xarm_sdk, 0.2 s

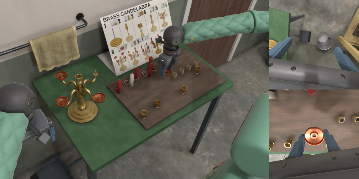R 639 -224 121, -1 0 -100, 19 -98 -1, 47. L 499 470 300, 0 0 -100, 0 100 0, 110. Base. Camera 21 532 1019, 50 -46 -74, -62 -79 7
right.set_servo_cartesian([639.1, -224.4, 120.6, -179.7, 0.3, 11.2])
right.set_gripper_position(366)
left.set_servo_cartesian([498.9, 470.0, 300.3, -180.0, -0.1, -180.0])
left.set_gripper_position(850)
base.move(0.0, 0.0, 0.0)

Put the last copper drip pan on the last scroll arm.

right.set_servo_cartesian([659.7, -174.3, 138.1, -179.2, 0.2, 11.2])
right.set_gripper_position(342)
left.set_servo_cartesian([498.9, 470.0, 300.5, -180.0, -0.1, -180.0])
base.move(-0.1, 0.1, 0.0)
